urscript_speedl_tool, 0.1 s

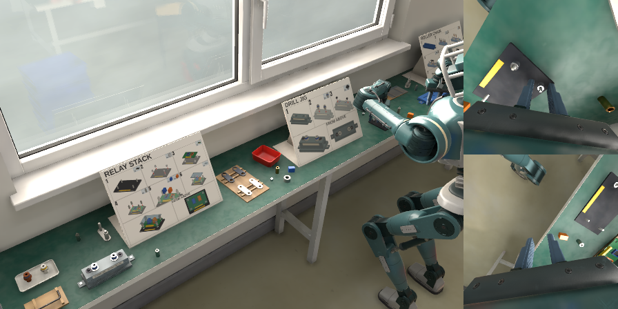R 994 1099 1837, 0 100 0, -99 -1 15, 28. L 732 1206 1855, 4 99 15, -95 -1 32, 28. Base. Camera 1229, 0 61 79, 100 0 0

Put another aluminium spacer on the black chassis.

speedl(in_tool([0.000, 0.000, 0.000, 0.00, 0.00, 0.00]), a=5) # right
rq_move(191) # right
speedl(in_tool([-0.006, 0.000, -0.039, 0.00, 0.00, 0.00]), a=5) # left
rq_move(191) # left
set_base([0.000, 0.000, 0.00])
